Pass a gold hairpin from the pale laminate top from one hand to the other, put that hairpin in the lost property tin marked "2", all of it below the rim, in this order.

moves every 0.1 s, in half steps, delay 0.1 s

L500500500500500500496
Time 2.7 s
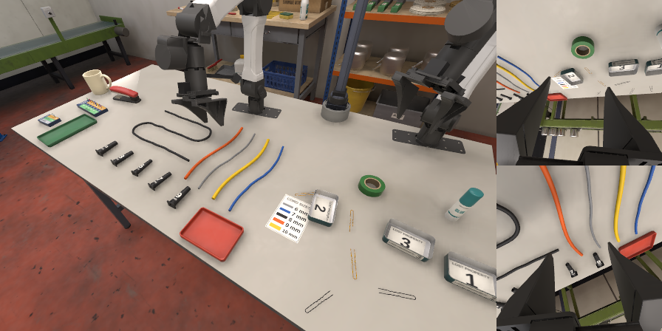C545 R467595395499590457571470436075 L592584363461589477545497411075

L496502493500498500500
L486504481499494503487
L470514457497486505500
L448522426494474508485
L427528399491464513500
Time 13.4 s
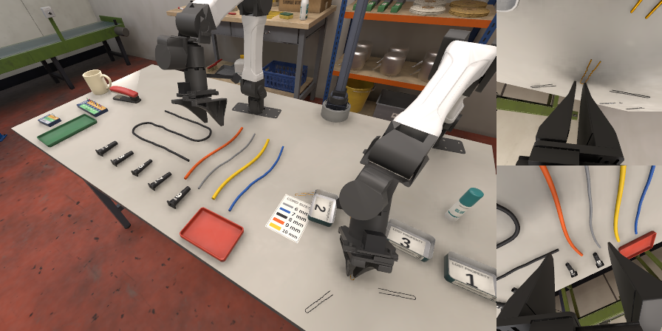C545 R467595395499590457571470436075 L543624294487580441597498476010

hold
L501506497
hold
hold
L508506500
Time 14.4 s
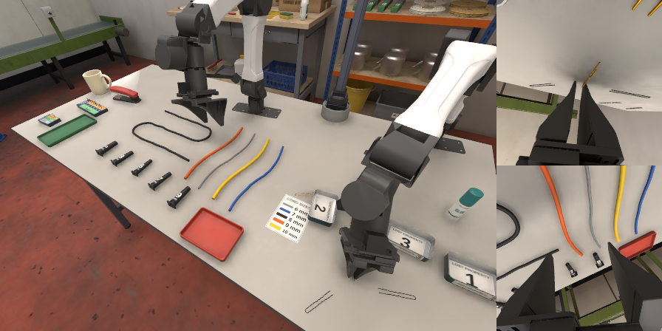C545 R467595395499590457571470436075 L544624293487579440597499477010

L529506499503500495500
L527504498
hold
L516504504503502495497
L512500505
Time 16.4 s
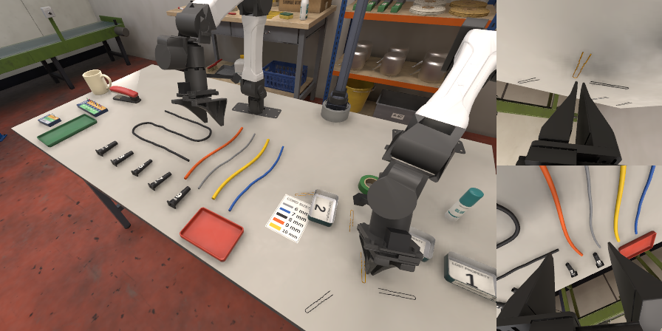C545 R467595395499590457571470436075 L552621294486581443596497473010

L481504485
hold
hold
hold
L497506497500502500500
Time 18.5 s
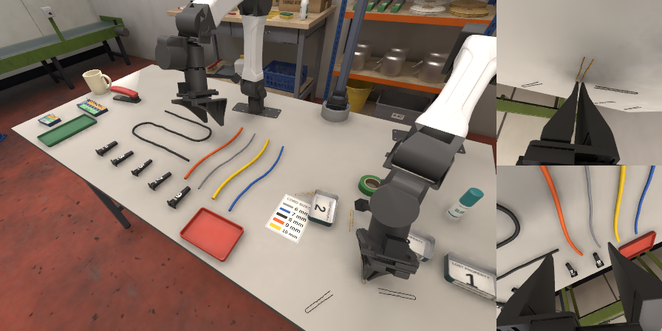C545 R467595395499590457571470436075 L550623292482581444595499468004

hold
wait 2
L503506501502500499500
L503516501503500497500
L503518501
hold
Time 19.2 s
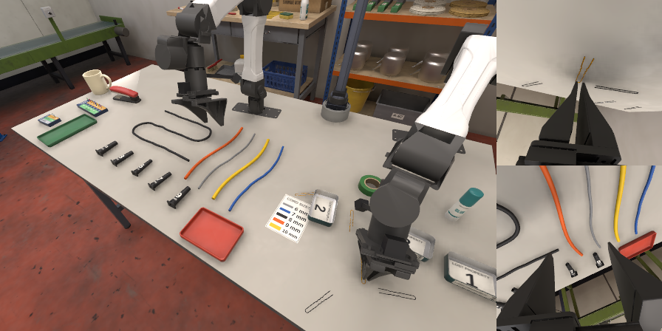C545 R467595395499590457571470436075 L550624292482581444595499468006

hold
L503510503
L501510504502502499504
L495508504
L489508505
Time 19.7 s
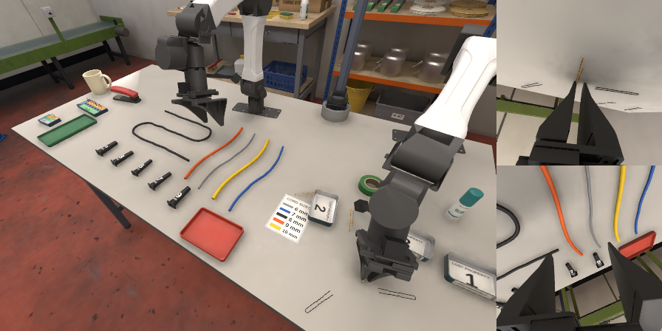C545 R467595395499590457571470436075 L550624292482581444595499468010

L483508505500504500500
L481508508500504500497
L480508510500506500500
L482508510502506499497
L478506511
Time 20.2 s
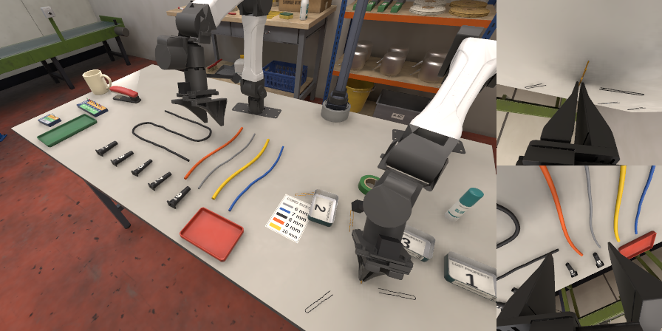C545 R467595395499590457571470436075 L548624293482580444594498467000

L478506511503506501500
L483508512
L488506510
L492502509
L494496508
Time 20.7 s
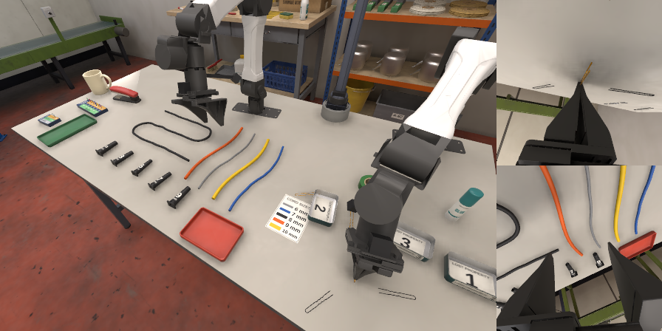C545 R467595395499590457571470436075 L544624293480580443594499465000

L496484508
L497476505
L500476506
L502478508
hold
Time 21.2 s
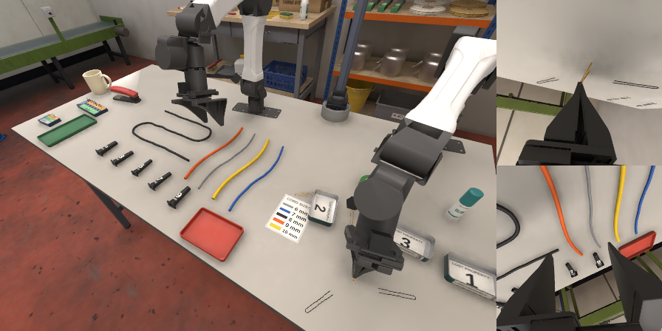C545 R467595395499590457571470436075 L543620293479580443594499465000

hold
hold
hold
R511498495497500497496 L499478503
R527494485494498494482 L495462506501500504500
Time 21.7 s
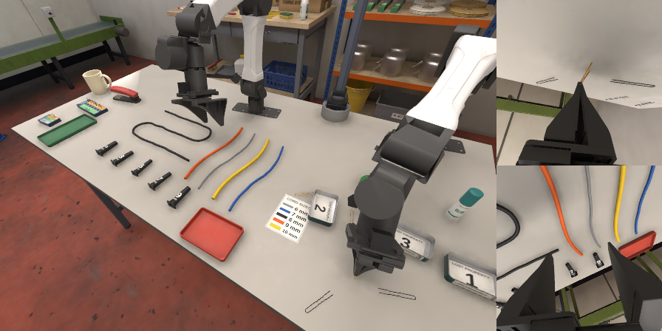C545 R467595395499590457571470436074 L544620294480581444593499465000

R559486467488498487500 L487444525506500513500
R590476447481498481485 L480434550513498521500
R617468431475498474500 L468438581523498533500
R630462418472500469487 L458450603529496541500
R634458411469502466500 L451460618533496546500
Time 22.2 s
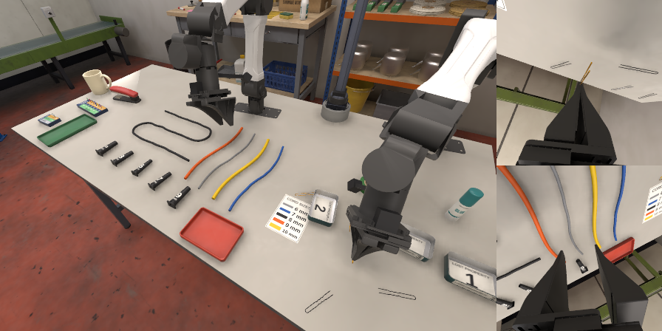C545 R480592389507587451571461442032 L541609299472580447593509465000

R634456404467504462500 L440462619535494552500
R633454401465504463500 L431454615534492556500
R632454399465504463500 L425448611533492559500
R628458398466504464500 L423446612532492561500
R619468396469506466497 L425448611532492561500
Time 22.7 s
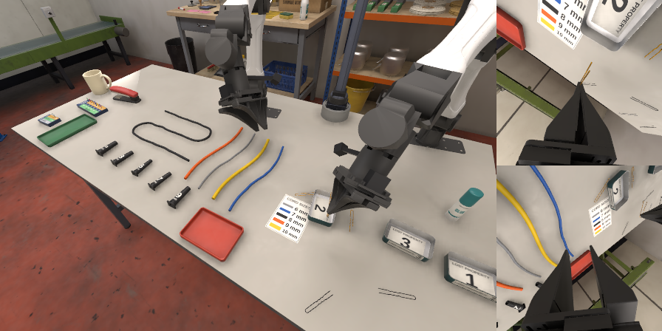C545 R506587375525575439564440452029 L533604321452579462588539471000

R592488398475506472497 L428448606531490560500
R565506405 L430446599528490558500
R536510420 L436448578524492551500
R519510440 L448452556519494542500
R506500458 L459460531512494532500
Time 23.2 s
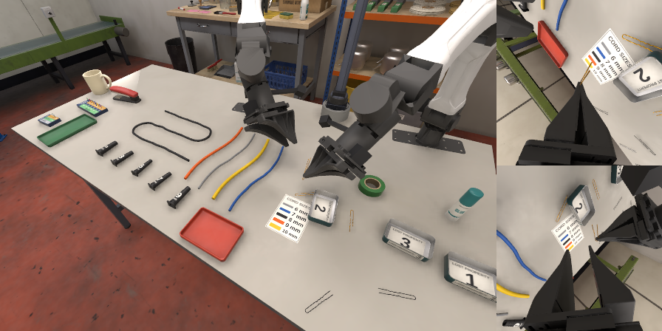C545 R521589361534566433555428457026 L524599341433569472574565483000

hold
R499492482
hold
hold
R501496491496504499500
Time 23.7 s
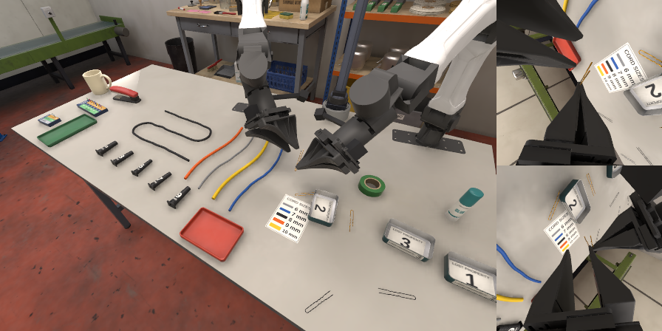C545 R522589358534564431554426459026 L521595343427563473567573488000

R505496488493504498500
R512494484488504495500
R519492480485504492500
R518488478483504493500
R516484476483504493500
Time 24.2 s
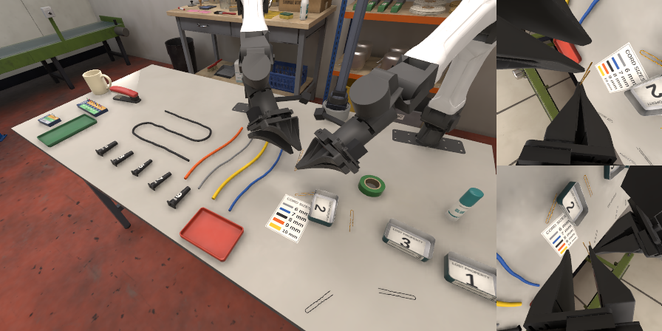C545 R524590357535561429552424461026 L520595343427563473567573488000

hold
hold
hold
hold
R503492495 L495492504501502504500
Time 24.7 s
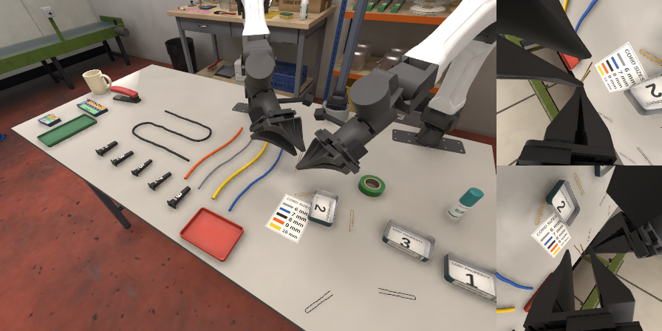C545 R525588355535556425550421464026 L521595343427563473567573488000

R503492495
R505492494
R505490494
R504490492
R503494491
R504500486
R504506484
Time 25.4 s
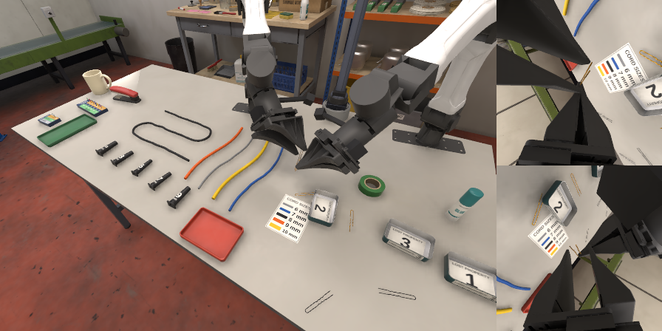C545 R526587354536556425550421465026 L520595343427563473567573488000

R503504482
R503502482
hold
hold
hold
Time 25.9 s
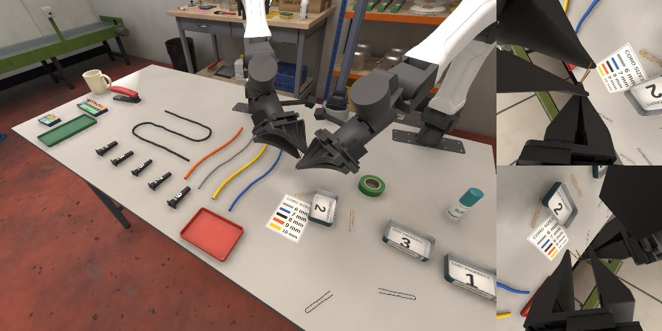C545 R527589353536556426550421465026 L520595343427563473567573488000

hold
R498496494
R496500495
R494502495
R493506498500504500500
R494508500
hold
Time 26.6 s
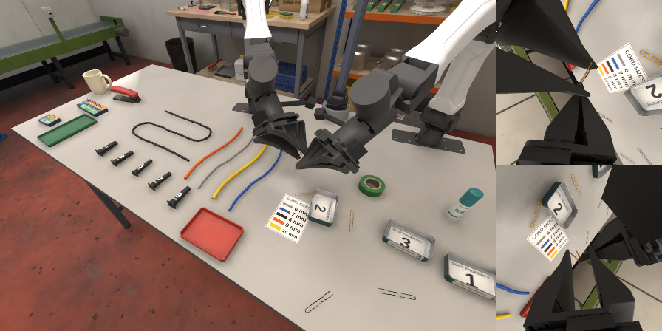C545 R526589353536556425550421464026 L520595343427563473567573488000

hold
R497500497
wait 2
R496498495499502498497
R496498495499502498496
hold
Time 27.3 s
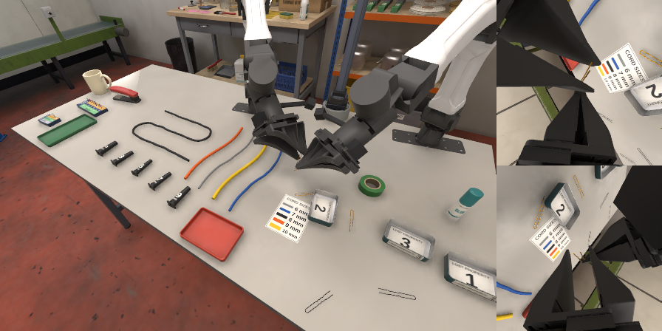C545 R526590353535557426550421464025 L520595343427563473567573488000

R499498496499502498497
hold
R499498496500502500497
hold
R499498496500502500497
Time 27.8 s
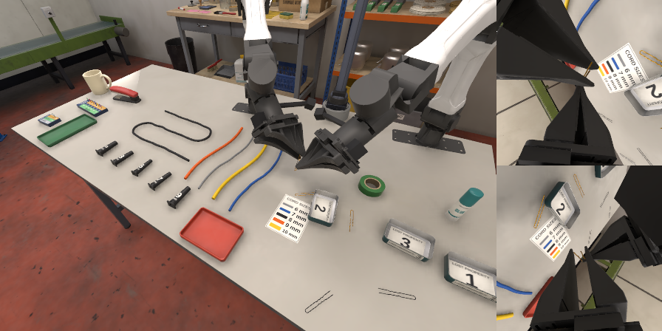C545 R526590353535557426550421463016 L520595343427563473567573488000

hold
R497500499500502500497
hold
R497500499500502500497
hold
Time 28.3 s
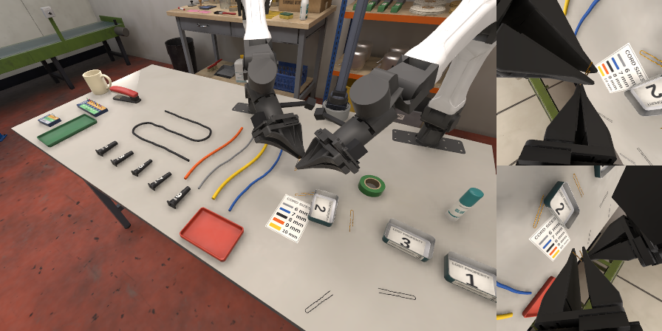C545 R526590353535557425550421464010 L520595343427563473567573488000

hold
hold
hold
L497492503501500504522
hold
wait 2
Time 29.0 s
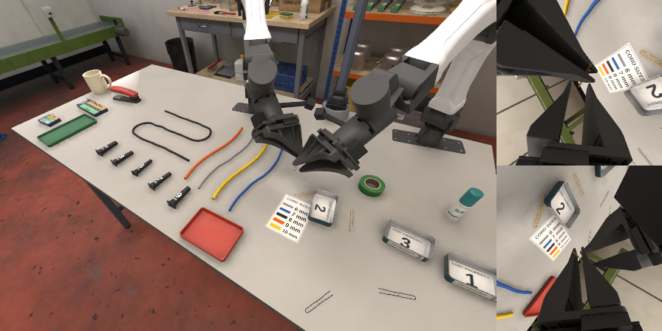C545 R526590353535557425550421463008 L520595343427563473567573488022

L499490503
L504484505
L518476509
L534466517
R501500496 L561460521501498502500
R503502495502500506500 L593460522502492499500
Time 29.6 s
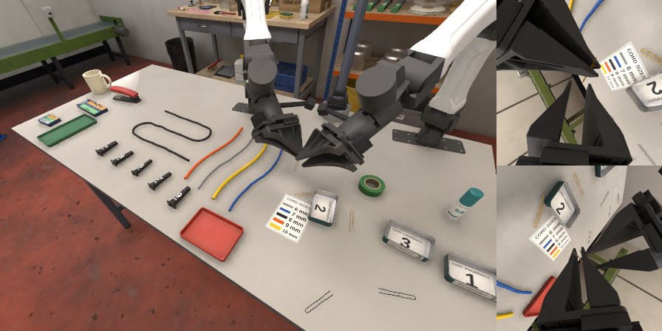C545 R526590353535557425550421463008 L523591344426561472566574487022

R507508489506498513500 L622466517503484497500
R512516484510498524500 L643476508505476496500
R517530482518496536500 L653482501505472496500
R518542484522494545500 L660488497506468494500
R517550486527494554500 L658488497506468494500
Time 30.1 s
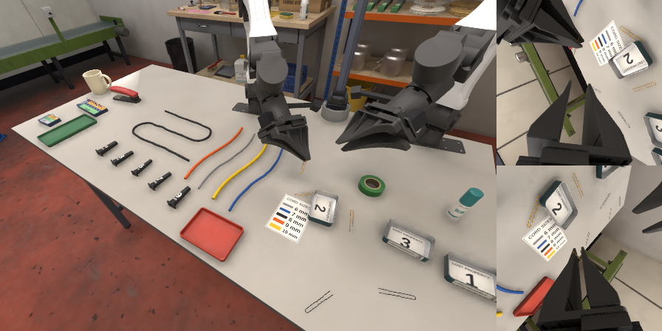C545 R530590349532561427557426464008 L546583345428559463565576494022

R512556490528494558500 L654490498506468494500
R508558493530494562500 L635494504506474494500
R503558495532494563500 L604500510508482493500
R501556496532494563500 L567506515509490495500
R501554497532494563500
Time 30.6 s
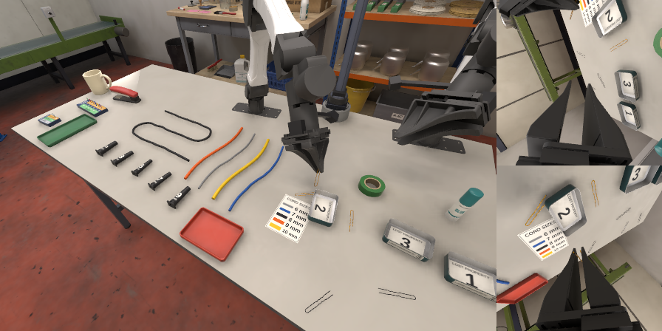C545 R537596343515576437578451460008 L571579342437559449565576507022

R500552500532494563500
R500550500533494565500
R494552500529494560500 L503506510
R486558502526496551500
R475558508523498539500
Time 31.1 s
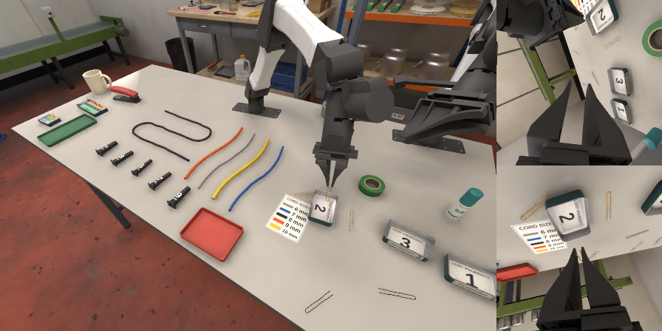C545 R542604338492585447590483460008 L574579344439561449566575510022

R473550508
R476534505510500518500
hold
hold
hold
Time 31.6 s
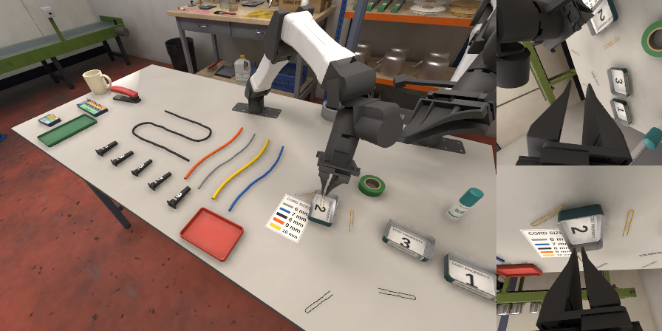C545 R540612338482587454591498459008 L574579344439561450566575510022

hold
R497512497
R500522494499500503500
R505534490
R508542485
R507546481
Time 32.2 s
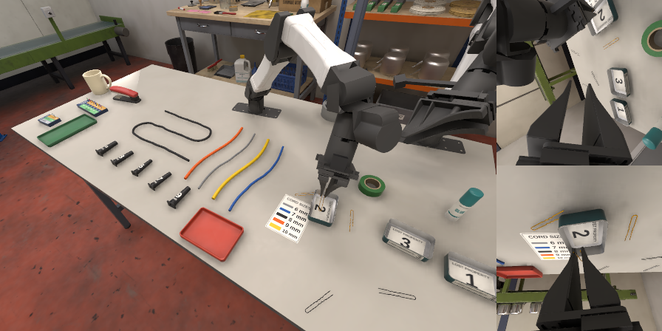C545 R540615338481587455591499460008 L574579344439561450566575510022

R504544484
R503538489
R501530489
hold
hold
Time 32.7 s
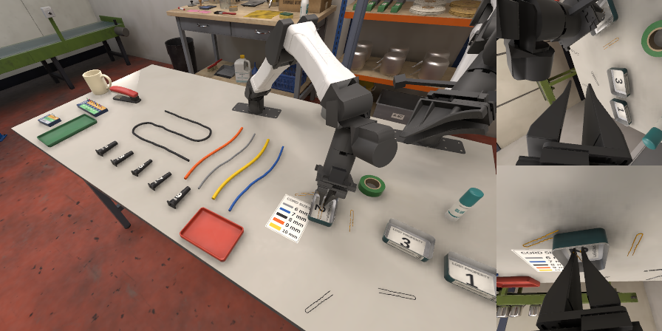C545 R541621337481587455592499460008 L574579344439561450566575510022

R499510496
hold
R499508498498502501513
hold
hold
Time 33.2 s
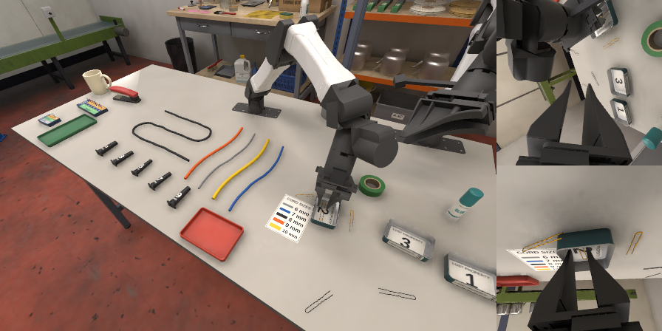C545 R541622336480586453591499459020 L574579344439561450566575510022

R501508504502500499500
hold
R501502504
R501492504
R503474503
R505454509502500499505
R514430531
R523412560504500501507
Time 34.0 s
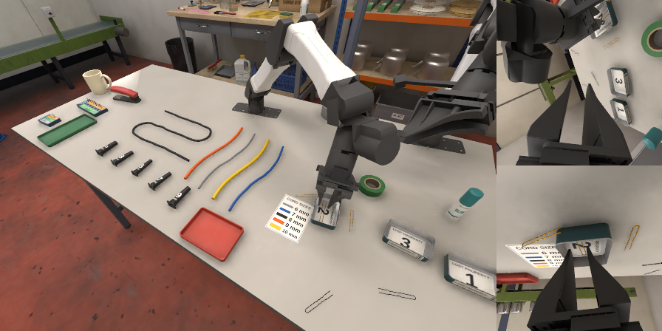C545 R541619335480585452591498459025 L574579344439561450566575510022

R530398585
R531402593
R520424586
R507450571
R498472549
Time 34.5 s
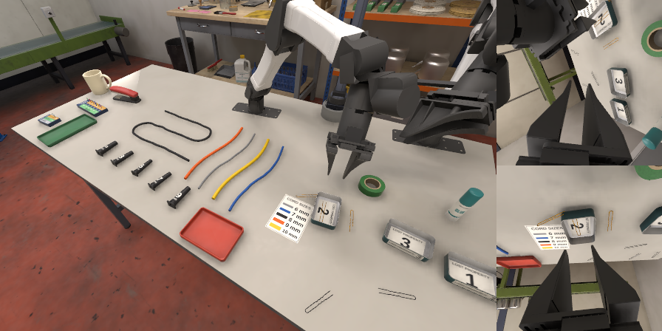C545 R548601346483585451592496462032 L574579344439561450566575510022

hold
hold
hold
R485506500497498503497
R475518493494488502496
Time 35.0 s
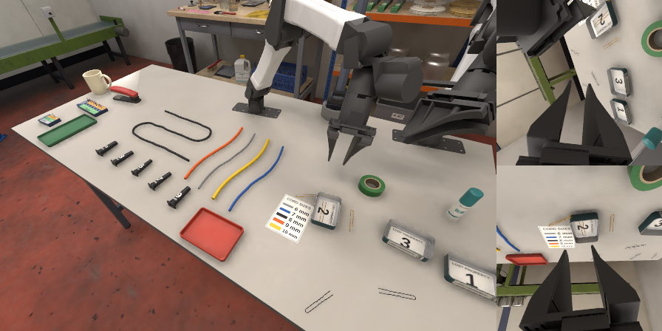C545 R549598352481586453592499460032 L574579344439561450566575510022

R461536483487474504500
R450548465480460504497
R450556453474450504500
R455556441469444501497
R469550434468450499500
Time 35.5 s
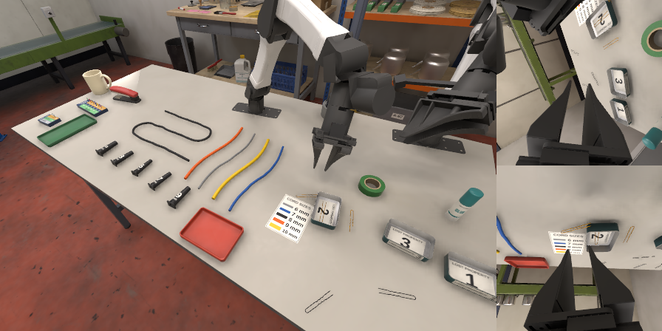C545 R538607354482586451595503470025 L574579344439561450566575510022

R486542433472458496497
R502528439
R509518449482480495497
R512512465
R512506477491492499497
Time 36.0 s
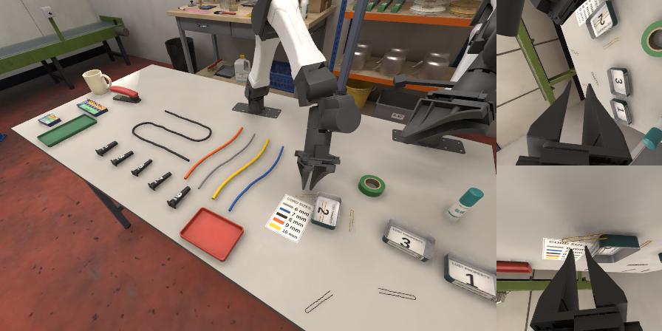C545 R532617346493580440599501490016 L574579344439561450566575510022

hold
R506500492497496499497
hold
R503502497500498500497
hold
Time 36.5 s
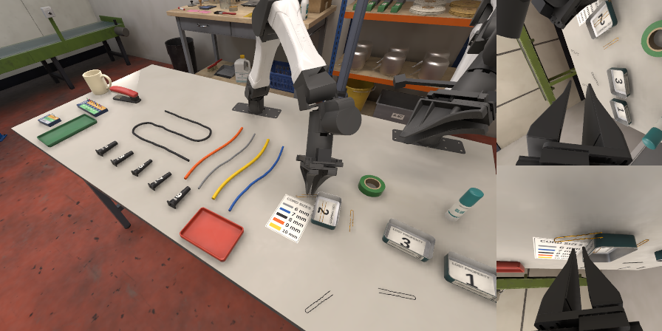C545 R533618344495578438600500492010 L574579344439561450566575510022

R503502497500498500497
R501502496
R496504489
R494510481
R495516483
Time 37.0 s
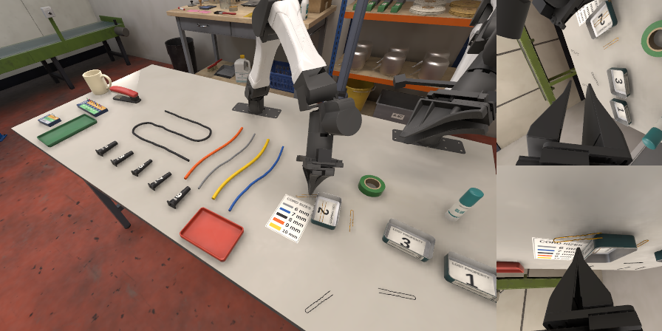C545 R533618344495578438600500492000 L574579344439561450566575510022

R499518490
R501516497
R505514503
R504510507
R505504509
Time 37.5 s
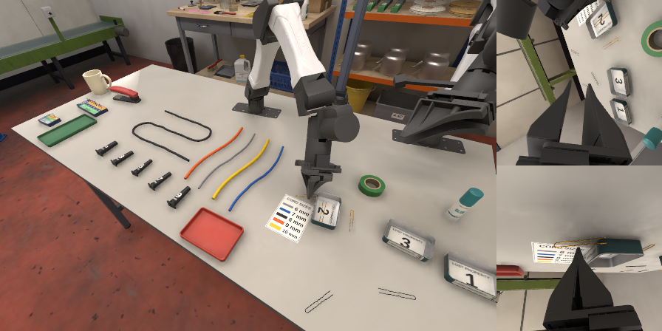C545 R533621342495578438600501492000 L574579344439561450566575510022

R503496510
R504490511497498499510
R503474516
R506456519499498498522
R506430534
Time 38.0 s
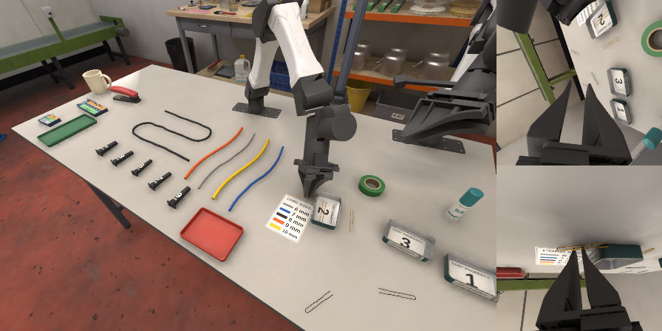C545 R533620344495578437600500493010 L574579344439561450566575510022

R508414554503500501509
R510404574
R509406583505502503503
R501428579
R495452566
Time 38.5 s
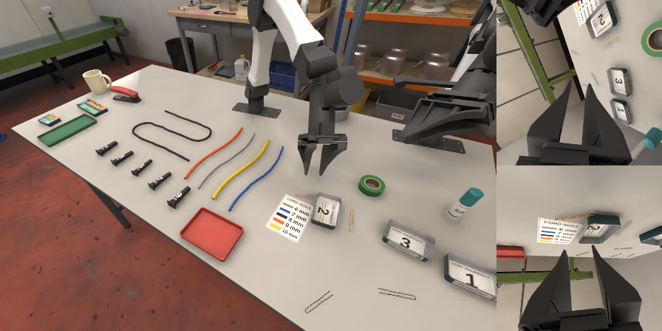C545 R536603351498575434600498495034 L574580344439561450566575510022

R492478549
hold
hold
hold
R491512492503504501497
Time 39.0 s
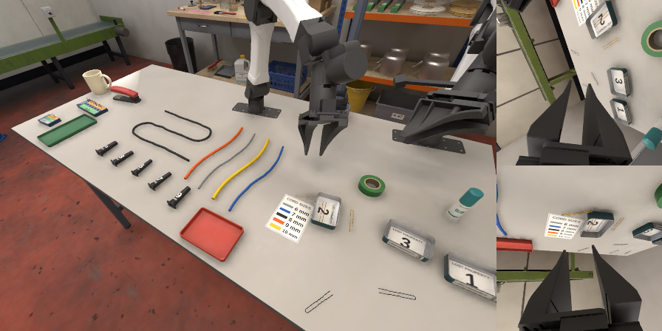C545 R537597359497577437600499495034 L574580344439561450566575510022

R490524474
R485550446
R486570421500502500497
R489582403
R495584401493496498497
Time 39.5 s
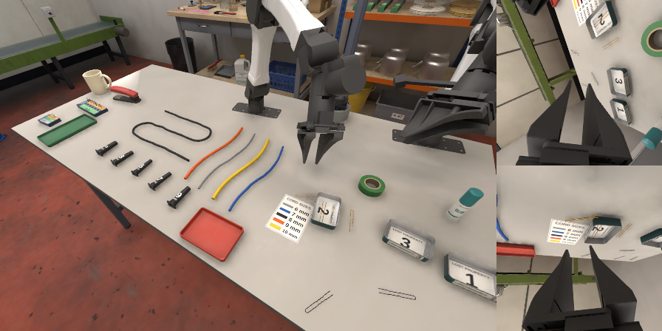C545 R534604355494579440600502491028 L574580344439561450566575510022

R501574422
R507558448491494497497
R509540468
R508528479492496496497
hold
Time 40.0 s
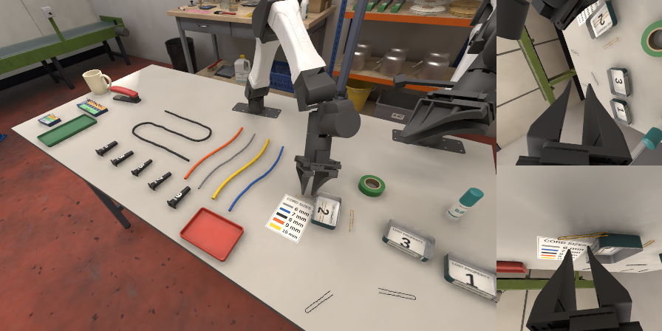C545 R532619343494579439600502492022 L574580344439561450566575510022

R505508490495496497497
hold
R505502494497498499497
hold
R503500495500498500497
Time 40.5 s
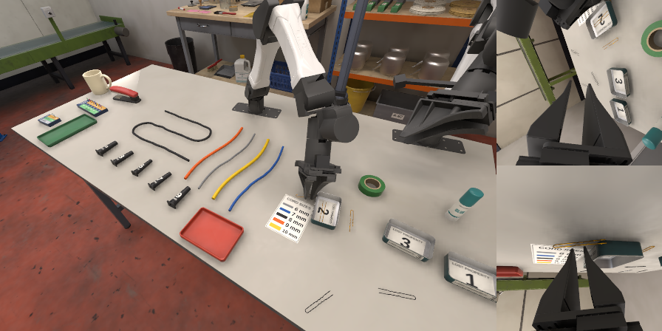C545 R533621342495578438600500492013 L574580344439561450566575510022

hold
R503500495500498500497
hold
R502502499500498500497
R501502504
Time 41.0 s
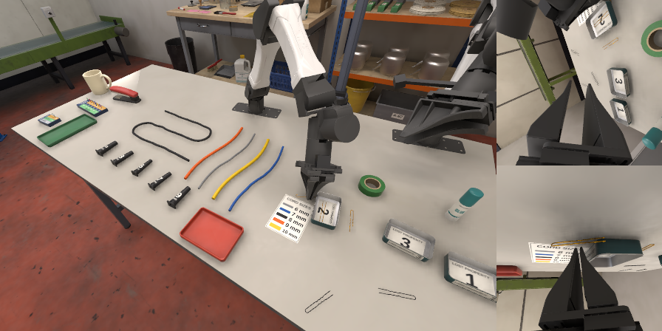C545 R533620342495578437600500492004 L574580344439561450566575510022

R502502508
R503502510502496499500
R503498510
R504498511
R504500513502496499500
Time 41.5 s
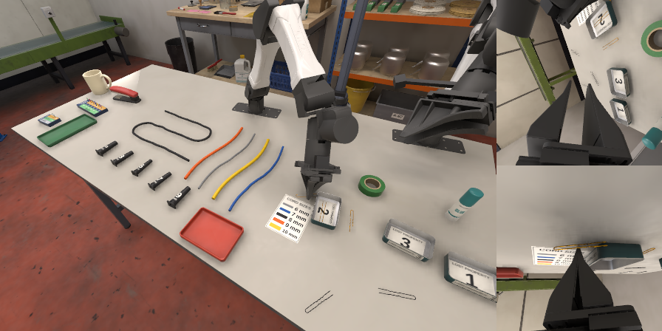C545 R533621343495578438600500493000 L574580344439561450566575510022

R503500510
hold
R504500505
hold
R504500505
R504498505
R504496507
R505496511
R505498515
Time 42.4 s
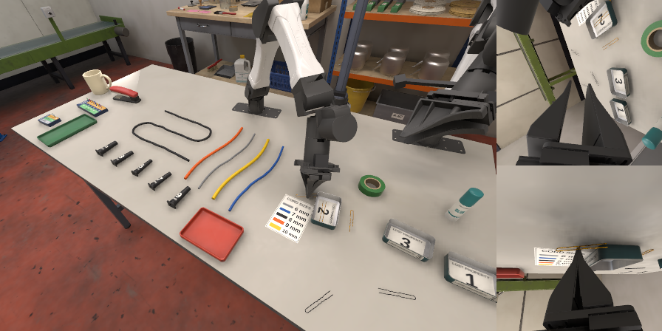C545 R533621344496578438600500493000 L574580344439561450566575510022

R503502518503496501500
R503504516
R502504512
hold
hold
